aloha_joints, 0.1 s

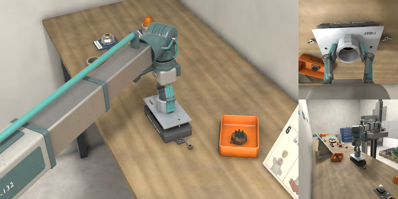R joints 54 90 187 187 0 -89 36, 537 -679 86, 0 0 -100, 100 -1 0, 54. Torso joints 650. Base. Camera -614 -218 971, 77 -27 -57, -38 -92 -7
[0.949, 1.563, 0.187, 0.187, 0.001, -1.560, 0.628, 0.56, 0.650, 0.000, 0.000, 0.000]

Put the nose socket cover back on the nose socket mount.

[0.949, 1.557, 0.187, 0.187, 0.001, -1.554, 0.628, 0.46, 0.650, 0.000, 0.000, 0.000]
